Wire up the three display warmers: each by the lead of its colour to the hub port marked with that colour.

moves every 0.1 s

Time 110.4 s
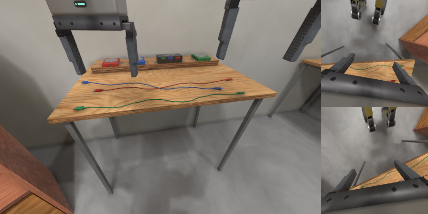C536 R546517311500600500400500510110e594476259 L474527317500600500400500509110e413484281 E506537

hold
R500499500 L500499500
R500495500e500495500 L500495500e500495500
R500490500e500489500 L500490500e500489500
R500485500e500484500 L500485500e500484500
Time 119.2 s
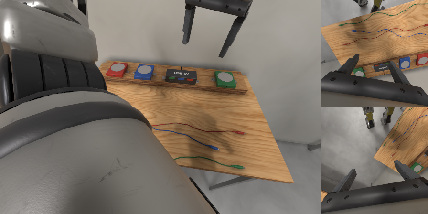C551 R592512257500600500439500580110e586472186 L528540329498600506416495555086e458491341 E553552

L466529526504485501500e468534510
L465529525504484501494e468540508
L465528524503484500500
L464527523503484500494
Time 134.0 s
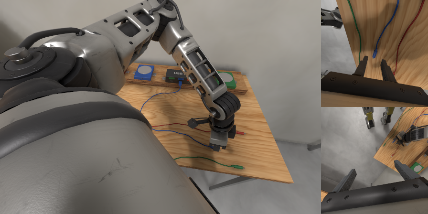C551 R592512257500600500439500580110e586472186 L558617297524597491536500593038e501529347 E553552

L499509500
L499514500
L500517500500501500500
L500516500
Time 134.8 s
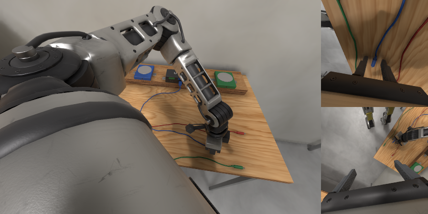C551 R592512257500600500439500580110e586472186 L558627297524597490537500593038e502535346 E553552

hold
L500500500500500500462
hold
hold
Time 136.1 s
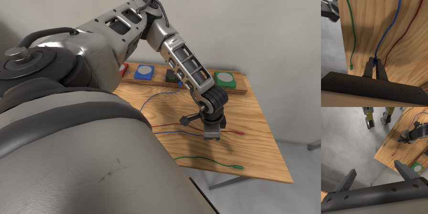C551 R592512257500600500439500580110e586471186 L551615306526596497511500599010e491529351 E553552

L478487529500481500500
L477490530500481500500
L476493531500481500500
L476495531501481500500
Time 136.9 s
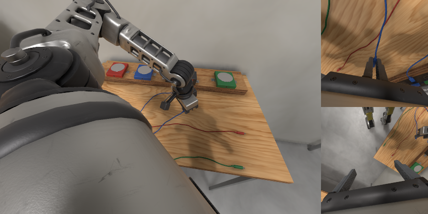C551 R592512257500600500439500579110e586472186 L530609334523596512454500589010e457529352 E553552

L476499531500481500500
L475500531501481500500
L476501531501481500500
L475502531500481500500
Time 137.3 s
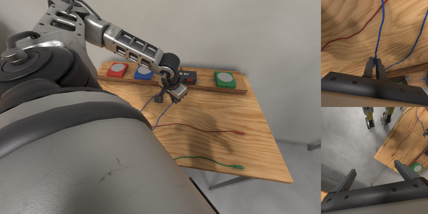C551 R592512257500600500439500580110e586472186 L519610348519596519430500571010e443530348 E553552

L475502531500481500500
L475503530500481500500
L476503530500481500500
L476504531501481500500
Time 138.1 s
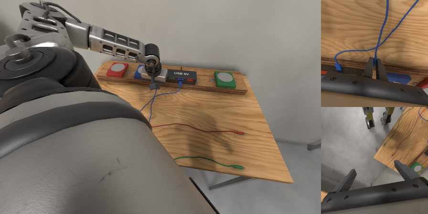C551 R592512257500600500439500580110e586472186 L497613374506596526403500522010e431531341 E553552

L487503516500490500500
L492503509501494500500
L496501504501497500500
L499500501
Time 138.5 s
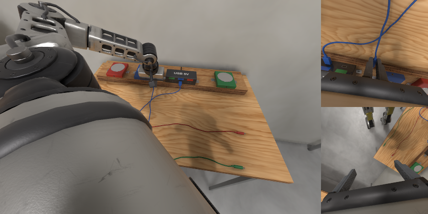C551 R592512257500600500439500580110e586472186 L494614377504596527401500514010e430531340 E553552

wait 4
L501500500
hold
hold
hold
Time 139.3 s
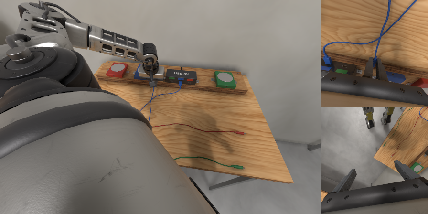C551 R592512257500600500439500580110e586472186 L494614377504596527401500514010e430531340 E553552

L495501500
L489501502
L483501503
L478501504e485503488
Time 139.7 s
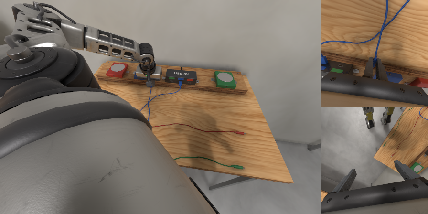C551 R592512257500600500439500580110e586472186 L490615378504596527401500515010e427531338 E553552

L476501505e485505486
L476502506e485505486
L477503508
L479503509
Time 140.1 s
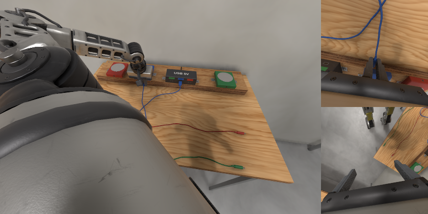C551 R592512257500600500439500579110e586471186 L480615381504596527401500515010e420533332 E553552

L485503510
L492502510
L498500508
L500500506
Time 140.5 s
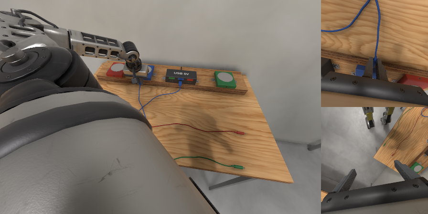C551 R592512257500600500439500580110e586471186 L475616385504596527401500514010e419533332 E553552

L501500506
L501500507
L501499508
L502498510501500500500
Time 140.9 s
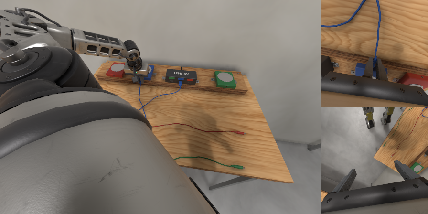C551 R592512257500600500439500580110e586472186 L475616387504596527401500514010e421533333 E553552

L502498512502500500500
L503497514
L502497511
L502497512504500499500
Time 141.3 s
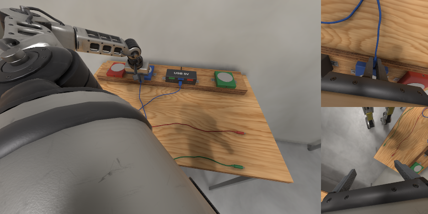C551 R592512257500600500439500580110e586472187 L476616389503597525401500514010e423532335 E553552

hold
hold
L502499511507500499500
L502500511510500498500
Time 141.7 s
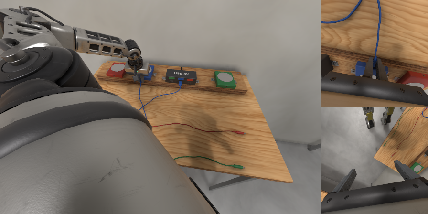C551 R592512257500600500439500580110e586472187 L476616389503596527401499515010e422532335 E553552

L502500510509500498500
L502499510505500499500
L501497510497500500500
L502495510491500501500
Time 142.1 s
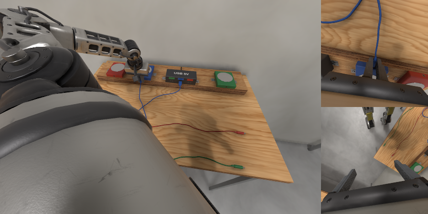C551 R592512257500600500439500580110e586472187 L476616389504597525401500515010e422532334 E553552

L502494510494500501500
L502495511
L503496512507500498500
L503497513511500498500
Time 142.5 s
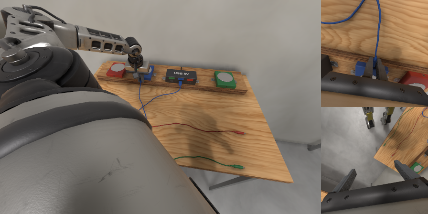C551 R592512257500600500439500580110e586472187 L476616389503597523401500515010e424532336 E553552

L503497514
L503497514506500498500
hold
hold
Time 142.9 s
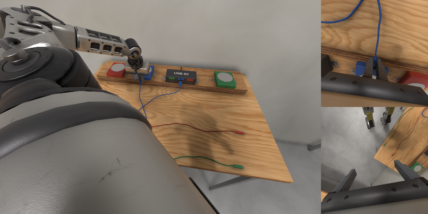C551 R592512257500600500439500580110e586472187 L476616390503597525401500515010e423532336 E553552

L502498508505500499500
L501499503505500499527
L501499502
hold
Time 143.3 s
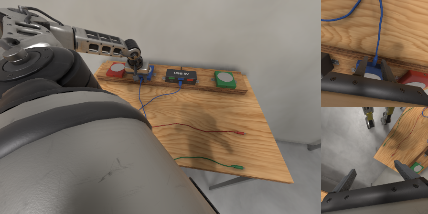C551 R592512257500600500439500580110e586471186 L476616389504596528401500515037e422532334 E553552

hold
L499499499
L498494496500498500500
L496487493500496500500
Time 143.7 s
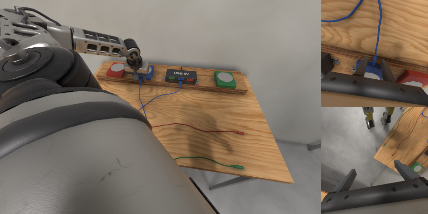C551 R592512257500600500439500580110e586471186 L476615389504596529401500513037e421532333 E553552

L490482489501490500500e486506485
L483481484501484500500
L478484480500482500500
L475488479500482501500
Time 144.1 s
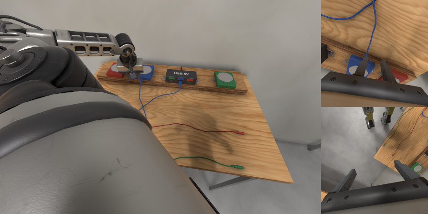C551 R592512257500600500439500580110e586472186 L467606381497595530401500489037e414535325 E553552

L473492479500481501500
L473495479500481501500e484503477
L473497479501482501500e486506476
L472498479501482501500
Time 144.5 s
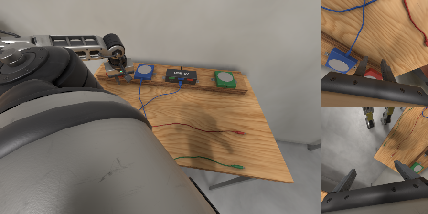C551 R592512257500600500439500579110e586472186 L455604371487595529408499461037e407536315 E553552

L472500478500481500500
L472502478500481500500
L472503479500482501500e490503475
L472504479500482501500e491503475
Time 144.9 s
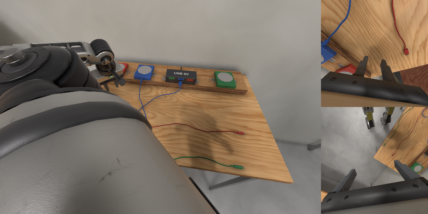C551 R592512257500600500439500580110e586472186 L443605362479595524423499437037e402536303 E553552

L472505479501481500500e493502475
L473506479501481500500e494503475
L474508479500482501500e495499479
L473510479500482501500e496488484
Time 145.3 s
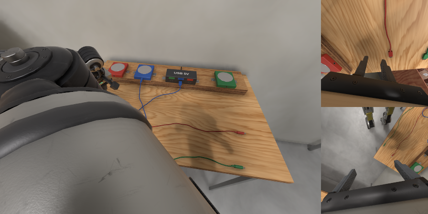C551 R592512257500600500439500580110e586472186 L431608352472594518444499417037e399537293 E553552

L474513479500481500500e496479488
L475514480501481500500e498478494
L479514483501484501500e500482499
L483514486500486501500e500489501
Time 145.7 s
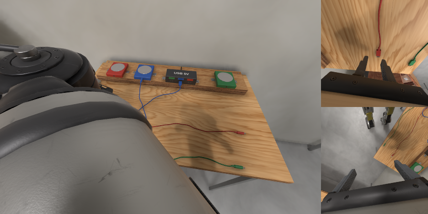C551 R592512257500600500439500580110e586472186 L420614344468594511468500405037e398528289 E553552

L489512491500490500500e501493504
L494508496500494500500e501495505
L497503498e501495504
Le500498500
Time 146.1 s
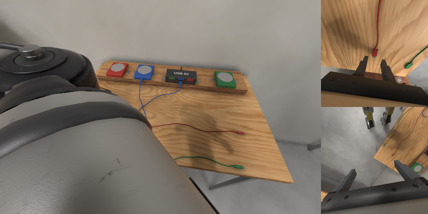C551 R592512257500600500439500580110e586471186 L418617342467594508476500403037e398525291 E553552

hold
hold
hold
L501505501500499500500e501500506
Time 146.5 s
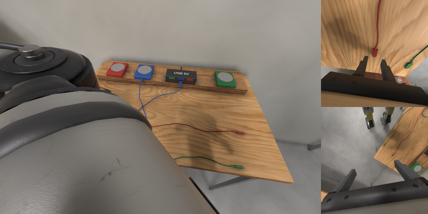C551 R592512257500600500439500580110e586471186 L418617342467594508476500403037e398525290 E553552

L500510501500498500500e502499511
L500514501500497500500e503498515
L500517501500496500500e504502517
L500516501500497500500
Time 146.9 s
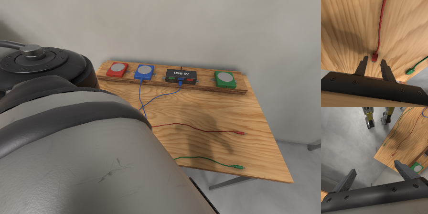C551 R592512257500600500439500580110e586471186 L418624342466594506481500402037e399525297 E553552

L500512500500498500500
L500508499
L500505500
hold
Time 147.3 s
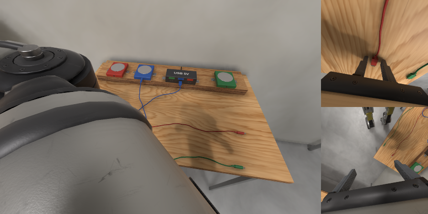C551 R592512257500600500439500580110e586471186 L418627343466594506482500402037e400527299 E553552

L500501500
L500500500500500500463
L500500500
hold
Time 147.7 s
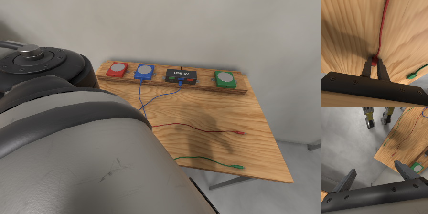C551 R592512257500600500439500580110e586471186 L418627343466594506482500402016e400527299 E553552

hold
hold
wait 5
L501492500500502500500
L505483501500504500500
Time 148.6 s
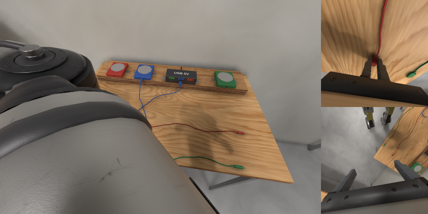C551 R592512257500600500439500580110e586471186 L418625342466594507480500402016e400526299 E553552

L516476505500509500500e499491496
L528472508500514500500e500493500
L537475511501517500500e503497509
L542481512501518500500e507500520
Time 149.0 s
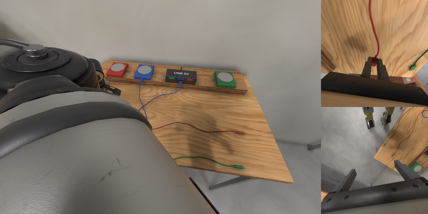C551 R592512257500600500439500580110e586471186 L432613346469594515459501409016e400523299 E553552

L544486512500518501500e509504527
L545489512500518500500e512505530
L546491513500518500500e514507532
L546493512500518500500e517508533
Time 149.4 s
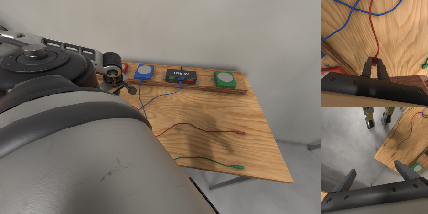C551 R592512257500600500439500580110e586472186 L452609352473594523435500424016e405526312 E553552

L547494513501517500500e521508535
L547496512501517500500e524507535
L547497512500518500500e526507533
L547498512500518500500
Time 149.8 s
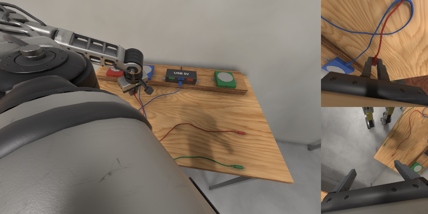C551 R592512257500600500439500580110e586471186 L473607357480593530417500444016e416529328 E553552

L548498512501518500500
L547499512500518500500
L547500512500517500500
L547501512501517499500
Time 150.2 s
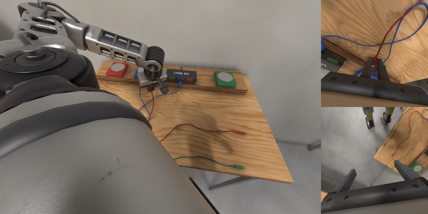C551 R592511257500600500439500580110e586471186 L491607362487593534406500465016e430531341 E553552

L548502512501518499500
L547502511500518500500e536502518
L547503511500518500500
L547503512501517500500
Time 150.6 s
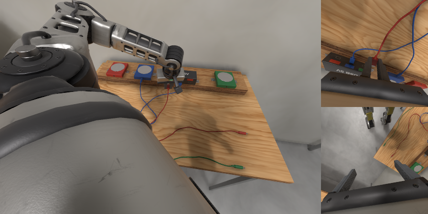C551 R592512257500600500439500580110e586471186 L515608368498593537400500495016e446533349 E553552

L542505510501516500500
L535505508500514500500
L525503505500509500500
L515502503500505499500
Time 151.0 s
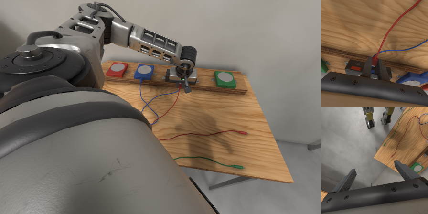C551 R592512257500600500439500580110e586471186 L529610371505593537401500513016e458534352 E553552

L506501502500503499500
hold
L500500500
hold
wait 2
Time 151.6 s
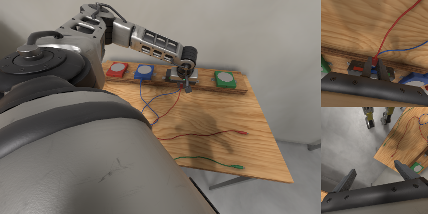C551 R592512257500600500439500580110e586471186 L530610371506593537401500515016e459534352 E553552

L504500500
L510501499
L516503499
L520506501
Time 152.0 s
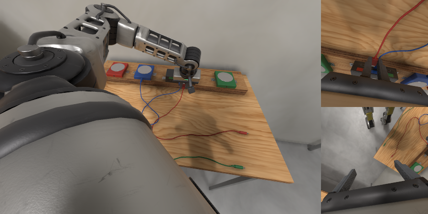C551 R592512257500600500439500580110e586471186 L534611371506593537401500515016e463535352 E553552

L520508504
L517508506
L512506508
L506504509
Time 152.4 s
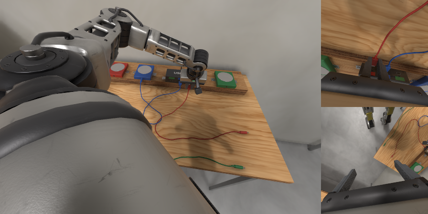C551 R592512257500600500439500580110e586471186 L541614374506593537401500515016e471537353 E553552

L503501508
L501500507
L501500506
L501500506
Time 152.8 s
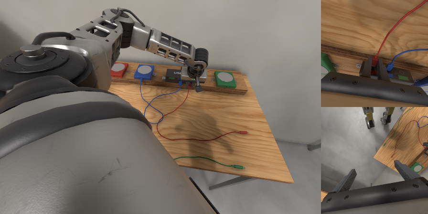C551 R592512257500600500439500580110e586471186 L542614377506593537401500515016e472537353 E553552

L501499507501500500500
L501499510e503497500
L502499512502500500500e503497500
L502498514e502499500
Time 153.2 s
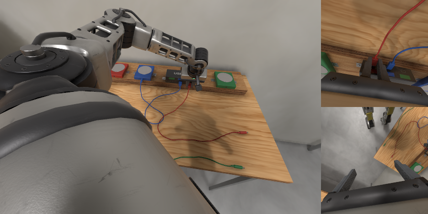C551 R592512257500600500439500579110e587472187 L543615379505593536401500515016e473537353 E553552

L502498514e500500500
L502498511503499499500e500500500
Le500500500
hold
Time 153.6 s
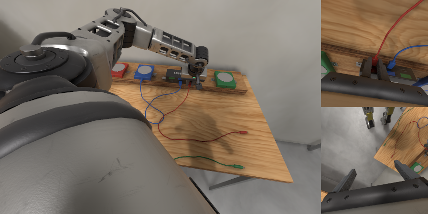C551 R592512257500600500439500580110e586472187 L543614380505593536401499515016e474537353 E553552

hold
L501500511507499498500
L501501510510499498500
L501501510508499498500
